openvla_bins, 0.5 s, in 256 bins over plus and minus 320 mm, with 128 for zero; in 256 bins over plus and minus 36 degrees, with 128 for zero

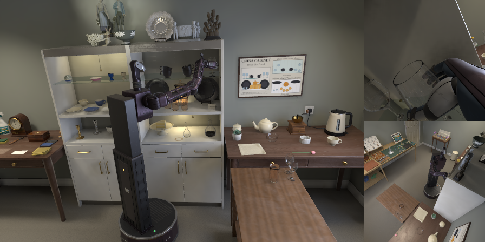R 264 -492 2194, 11 -8 99, 99 1 -11, 59, tips 13 6 105, 18 80 106, 4 75 106, -10 74 102, -23 75 92. Base. Camera 1790, -6 -94 -35

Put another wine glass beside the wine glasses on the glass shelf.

127 129 121 128 128 128 255 128 121 127 128 134 126 128 133 128 128 133 128 128 132 126 128 128 128
